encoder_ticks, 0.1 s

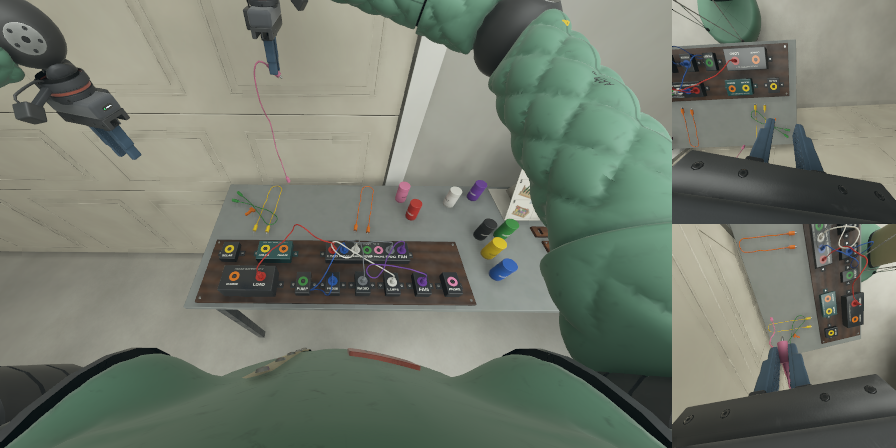R joints 97 10 -82 80 96 -98 -16, 811 166 570, 0 3 -100, -100 4 0, 13. L joints 97 84 -85 127 -83 98 -153, 561 469 497, 0 0 -100, 28 96 0, 27. Torso joints 869. Base. Head 0 54. Camera 138 6 818, 58 0 -81, 0 -100 0
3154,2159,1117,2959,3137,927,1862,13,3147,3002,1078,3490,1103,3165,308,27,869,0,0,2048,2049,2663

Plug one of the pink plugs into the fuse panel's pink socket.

3154,2159,1117,2959,3137,927,1864,0,3147,3003,1078,3491,1103,3165,308,27,869,0,0,2048,2048,2662
